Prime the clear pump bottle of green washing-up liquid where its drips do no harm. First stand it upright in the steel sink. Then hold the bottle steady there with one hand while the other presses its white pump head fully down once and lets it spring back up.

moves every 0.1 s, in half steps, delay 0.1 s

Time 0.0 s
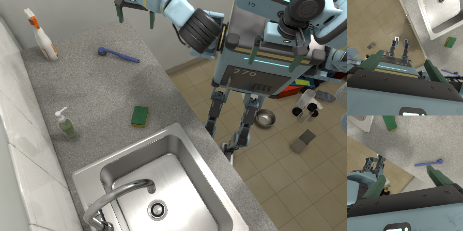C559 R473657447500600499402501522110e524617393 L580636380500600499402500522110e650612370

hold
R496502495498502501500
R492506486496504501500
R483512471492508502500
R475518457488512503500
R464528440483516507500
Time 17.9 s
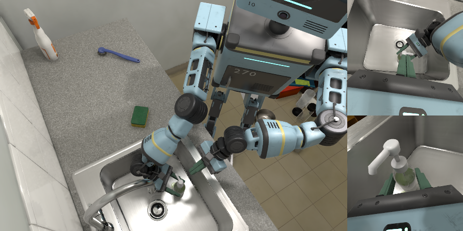C559 R521765320581552472467500405066e525691374 L529720326440575472458500591000e639670347

R500500500 L537450519
L527466513
R494498502 L512482507
R487492504 L504494501
R474482510
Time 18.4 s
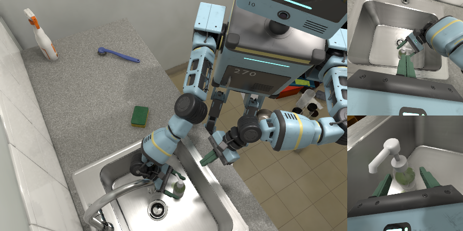C559 R520764320581552472467500405075e524690374 L536711329440575472458500591000e645665345

R464468512
R466446512
R475426507
R490414503
R498408501
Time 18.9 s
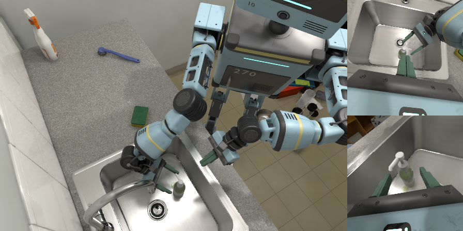C559 R513747323580552472467500406075e524679372 L535711329440575472458500591000e645665345

R500422500
R500446500
R500472500
hold
hold
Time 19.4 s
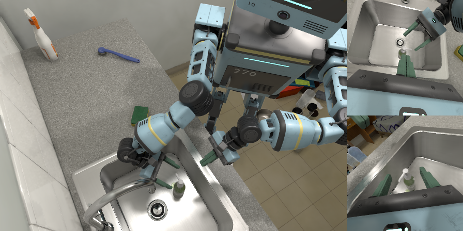C559 R513734323580553472467500406075e527670372 L535711329440575472458500591000e645665345

hold
R500500500
hold
hold
hold
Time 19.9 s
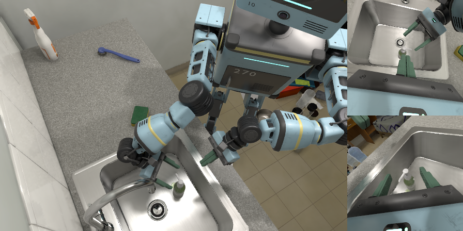C559 R513734323581552472467500406075e527670372 L536711329440575472458500591000e645665345

hold
hold
hold
hold
hold
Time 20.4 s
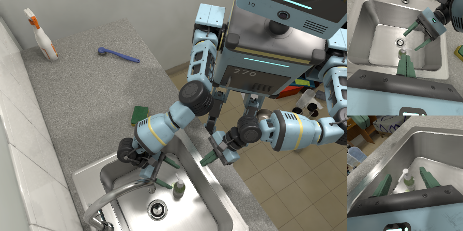C559 R513734323581552472467500406075e527670372 L536711329440575472458500591000e645665345

hold
hold
hold
hold
hold
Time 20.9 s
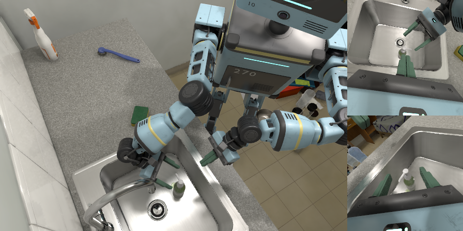C559 R513734323581552472467500406075e527670372 L536711329440575472458500591000e645665345

hold
hold
hold
hold
hold
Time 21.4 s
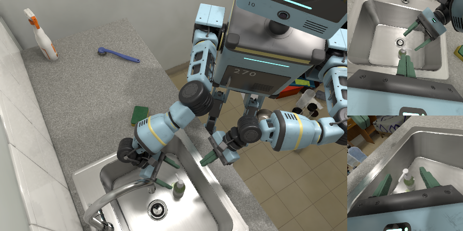C559 R513734323581552472467500406075e527670372 L536711329440575472458500591000e645665345

done
